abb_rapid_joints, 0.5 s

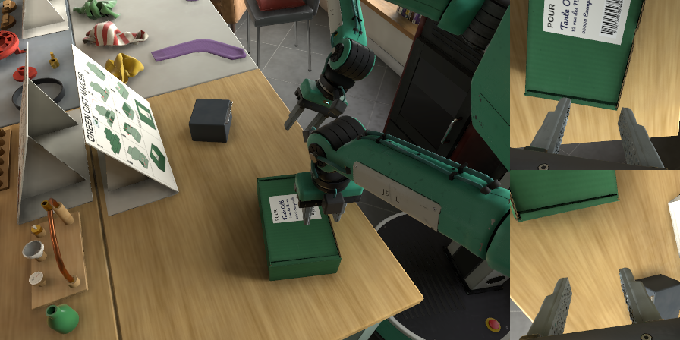R joints 103 43 -104 124 65 -78 -3, 560 -159 176, 49 -2 -87, 87 -3 49, 50. L joints 116 28 -117 101 110 -72 -28, 576 107 185, 1 -1 -100, -100 4 -1, 50. Torso joints 590. Base. Camera 746 473 798, -7 -64 -77, -99 15 -3
T_ROB_R: MoveAbsJ [103.2,43.4,-103.5,124.4,65.5,-78.2,-3.2], vmax, fine, tool0;
T_ROB_R: g_MoveTo 50.0;
T_ROB_L: MoveAbsJ [115.6,28.0,-116.9,100.9,110.0,-72.1,-27.6], vmax, fine, tool0;
T_ROB_L: g_MoveTo 49.8;
Set_torso [590.4];
Set_base [0.0,0.0,0.0];

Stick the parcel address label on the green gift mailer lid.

T_ROB_R: MoveAbsJ [103.2,43.4,-103.6,124.4,65.4,-78.1,-3.2], vmax, fine, tool0;
T_ROB_L: MoveAbsJ [119.2,40.2,-118.7,102.3,109.8,-76.9,-37.8], vmax, fine, tool0;
